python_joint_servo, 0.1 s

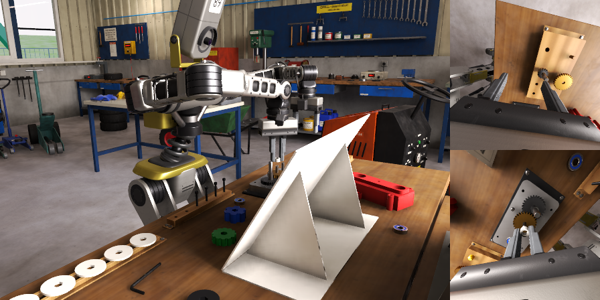R joints 101 11 -100 98 -80 81 -52, 383 21 99, 0 0 -100, -68 -73 0, 17. L joints 126 82 -119 126 -81 93 -46, 328 331 132, 0 0 -100, 100 1 0, 70. Torso joints 380. Base. Camera 944 -956 412, -60 76 -25, 79 61 -2
right.servo_j([1.769, 0.198, -1.740, 1.719, -1.396, 1.416, -0.905])
right.gripper.move(0.017)
left.servo_j([2.205, 1.423, -2.069, 2.195, -1.421, 1.621, -0.806])
left.gripper.move(0.070)
torso.move(0.380)
base.move(0.000, 0.000, 0.000)

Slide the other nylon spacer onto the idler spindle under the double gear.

right.servo_j([1.766, 0.198, -1.743, 1.719, -1.399, 1.413, -0.904])
right.gripper.move(0.000)
